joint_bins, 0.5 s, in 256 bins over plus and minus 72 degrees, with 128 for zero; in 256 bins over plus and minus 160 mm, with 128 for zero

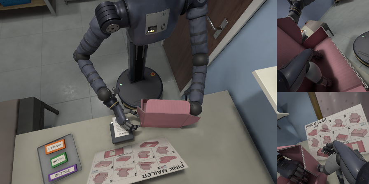R joints -16 36 3 118 57 -28 42, 490 -242 961, 40 77 -49, 91 -38 15, 47, tips 14 18 124, 21 80 126, 4 80 125, -12 80 121, -27 82 109. L joints 43 4 -47 63 69 -81 -75, 502 -47 836, 1 -2 -100, 36 93 -2, 90, tips 14 5 124, 20 -100 126, 3 -99 125, -13 -100 121, -28 -99 105. Torso joints 759. Base. Camera 634 -320 1739, -35 17 -92, 36 93 4

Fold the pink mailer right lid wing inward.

128 124 127 130 123 126 130 138 129 126 128 128 128 128 128 128 128 128 128 128 128 128 128 128 128 128 128 128 128 128 234 129 128 128 128 128 128 128 128 128 128 128 128 128 128 128 128 128 128 128
